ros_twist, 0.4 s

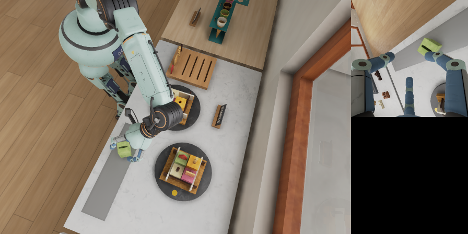R 360 -526 981, -49 -36 -79, 72 34 -60, 69, tips 0 -42 147, 37 21 147, -37 21 147. Base. Camera 556 -676 1734, -8 40 -91, 94 34 7

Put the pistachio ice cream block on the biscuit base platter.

twist: {linear: {x: -0.069, y: 0.024, z: -0.067}, angular: {x: 0.15, y: 0.10, z: 0.11}}
gripper: {position: 0.069}
thumb: {thumb_x: 0.000, thumb_y: 0.000, thumb_z: 0.000}
index: {index_x: 0.000, index_y: 0.000, index_z: 0.000}
middle: {middle_x: 0.000, middle_y: 0.000, middle_z: 0.000}
cmd_vel: {linear: {x: 0.000, y: 0.000}, angular: {z: 0.000}}
